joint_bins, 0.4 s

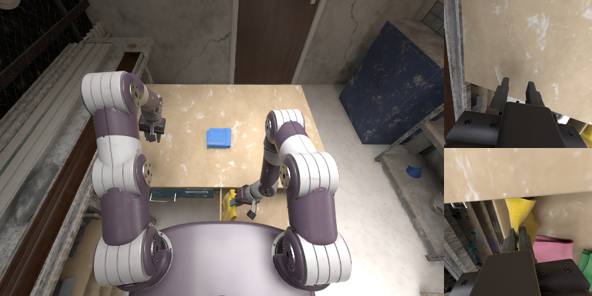R joints -4 58 30 111 120 37 -121, 300 -53 805, -1 53 -85, 0 -85 -53, 9. L joints 7 58 -20 103 154 -36 -166, 530 301 990, 6 26 -96, 1 -96 -26, 35. Torso joints 785. Base. Head 0 55. Camera 16 1 1650, 57 0 -82, 0 -100 0

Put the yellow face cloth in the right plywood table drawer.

147 136 129 120 115 123 122 14 128 128 128 128 128 128 128 94 128 128 128 128 128 128
